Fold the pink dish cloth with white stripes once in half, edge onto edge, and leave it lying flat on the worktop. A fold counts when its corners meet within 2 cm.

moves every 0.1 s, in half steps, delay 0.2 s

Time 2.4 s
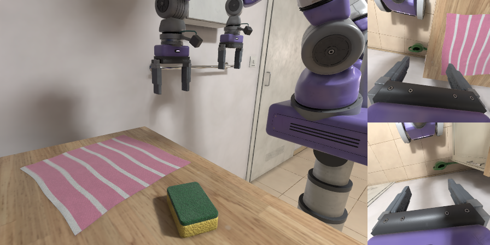C517 R547511475500600500422500438094e613424455 L489526405500600500422500438094e538423370

hold
R500504500 L500504500
R500518500e500518500 L500518500e500518500
R500534500e500536500 L500534500e500536500
R500548500e500546500 L500548500e500546500
R500554500e497546501 L500554500e495546502
R500552500e497544501 L500552500e495544502
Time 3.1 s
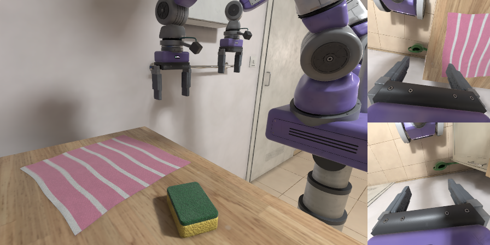C517 R547519475500600500422500438094e613430455 L489534406500600500422500438094e538429370

R500542500e500542500 L500542500e500540500
R500538500e500540500 L500538500e503540499
R500540500e500540500 L500538500e503540499
R500534500e503540499 L500534500e503540499
R500522500e505532498 L500522500e506532496
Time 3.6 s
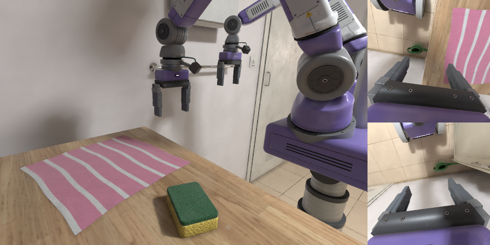C517 R547531475500600500422500438094e612441455 L489545405500600500422500438094e537440370

R500506500
hold
hold
hold
hold
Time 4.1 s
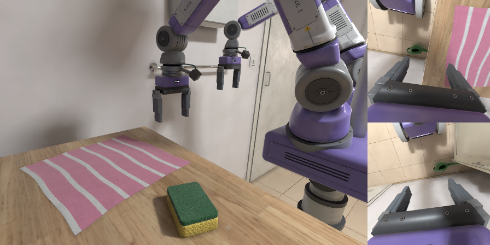C517 R547533475500600500422500438094e613445455 L489547405500600500422500438094e538444370

R484502481497494501460 L488500487500494500460
R464504460496488505460 L476498473500488500460
R447506440493482506460 L463500459500482500460
R434508428493476508500 L455500450500476500460
R428510422492474510500 L451498446500472500472
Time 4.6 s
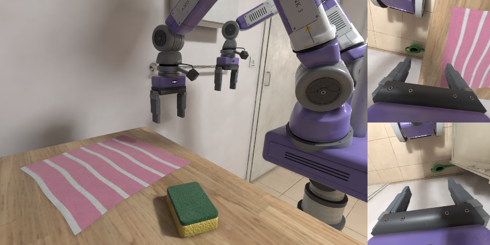C517 R540533467498600497427496432093e609447454 L484547401500600500427500432072e537445369

R427510419491472512465 L449498445500472500500
R428510417491470512500 L449498445500472500500
R427510419490470513500 L449500445500470500500
R425510418492470514500 L449500445500468500500
R427510419491468516500 L449500445500468500500
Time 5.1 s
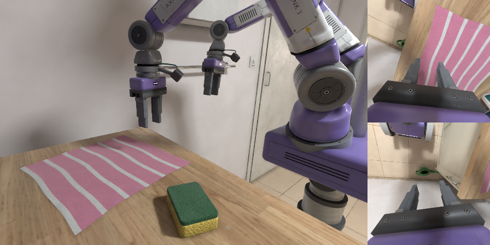C517 R519536444489598487451483415044e598454450 L470546385500600501450501414044e532448368

R429512418491468516500 L449500445499468502500
R430512422493468517500 L452500447498466499500
R433512426494468519500 L455500450500466500500
R437512432494468519500 L455502452500466500500
R440512435494468519500 L458502453499466502500
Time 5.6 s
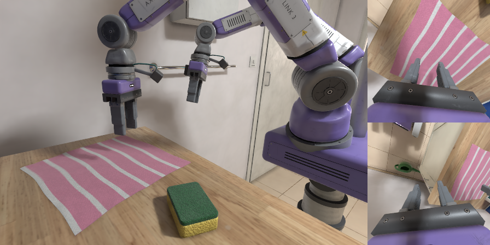C517 R502539425481596477478473406044e586465445 L458546372500600500475501403044e525455367

R444512436494468519500 L460504456499466502500
R447512440496470522500 L463504459500466500500
R450512443496470522500 L464504462500468500500
R452512448497470523500 L467504465500468500500
R457514452497470523500 L468504466500466500500
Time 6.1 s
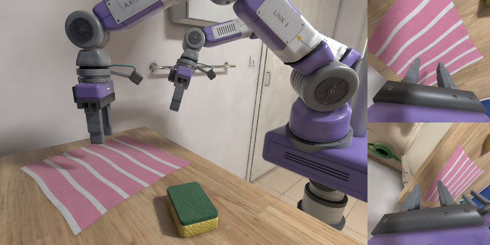C517 R486542407472589465515468406044e577478440 L447547359500600500509500400044e518463366

R460514456497472523500 L472504467500466500500
R463514459499472525500 L473504470500466500500
R465512462500472526500 L474506473497466501500
R468514466500472526500 L477508476497466501500
R471514469500474526500 L480508479500468500500
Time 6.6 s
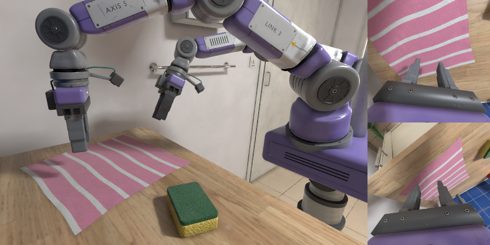C517 R477546397464583457542473414044e571490435 L440548352500600500537500407044e511472364

R474514473500474526500 L482508480500466500500
R477512476500474526500 L484508481500466500500
R481514482502476527500 L484508485500468500500
R486514486502478527500 L487508488500468500500
R490514487502478527500 L490508492500470500500
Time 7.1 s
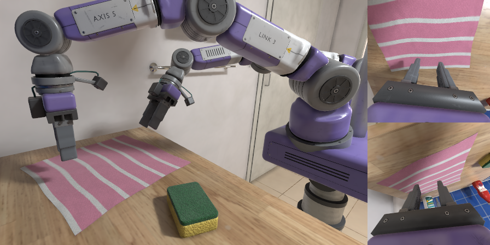C517 R470549390457574448567487427044e569499434 L435550347501600500564500423044e507481363

R492510493501482520500 L494506493499476502500
R495506496501488513500 L498504495499484502500
L498502499500492500500
hold
R499500502499500502500
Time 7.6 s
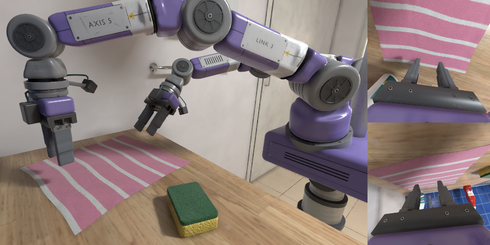C517 R469552388453567443577500437044e569502437 L434552345500600500577500436044e506484362

hold
hold
R500514500 L500514500
R497530501497500501500 L502532501
R497540501495500502500 L501546503502500501500
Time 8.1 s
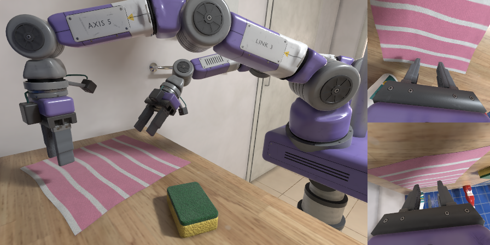C517 R469553388453567442577500437044e569502437 L434553345500600500577500436044e506485362

R497540503 L499550504
R500538500 L500548500
R498534499499500502500 L500542500
R500526500 L500530500
R501518503 L500520500
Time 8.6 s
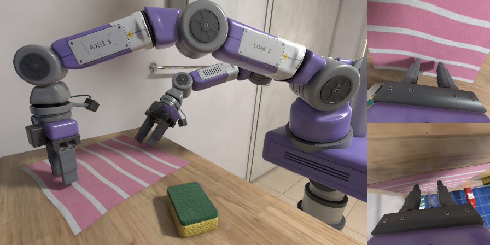C517 R468563388452564441577500437044e568509438 L434566346500600501577500436044e504488362

R502512501
L500508500
hold
hold
R500510500503500499490 L500508500500500500490
R502510501503500499490 L501510503500500500490
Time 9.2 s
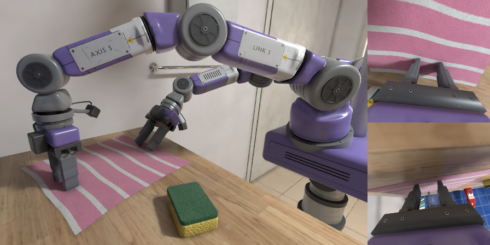C517 R468564388451563440577500437044e568510438 L434566346500600500577500436044e504489363

R502510501501500498490 L501510503500498500490
hold
R500510500503498497490
R500510500503498497490 L499510502501500498490
R502510501503500499490 L499510502501500498490
